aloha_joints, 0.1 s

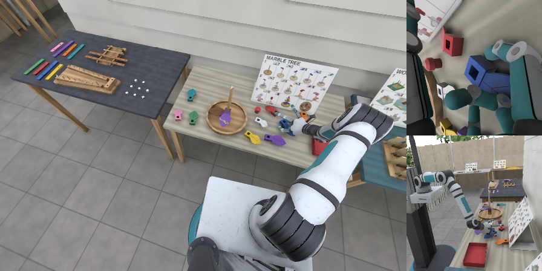R joints 31 75 77 -95 -49 -108, 705 -172 745, 61 51 -61, -76 13 -64, 93, tips 0 -107 139, 35 -12 147, -12 -17 93, -22 30 146, -97 -32 140. Torso joints 721. Camera 7 200 1649, 47 11 -88, 23 -97 0
[0.546, 1.314, 1.341, -1.653, -0.849, -1.882, 0.59, 0.000, -0.107, 0.139, 0.035, -0.012, 0.147, -0.012, -0.017, 0.093, -0.022, 0.030, 0.146, -0.097, -0.032, 0.140, 0.721]

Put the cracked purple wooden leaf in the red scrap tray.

[0.546, 1.300, 1.354, -1.654, -0.849, -1.881, 0.59, 0.000, -0.106, 0.139, 0.035, -0.012, 0.147, -0.012, -0.017, 0.093, -0.022, 0.030, 0.146, -0.097, -0.032, 0.140, 0.721]
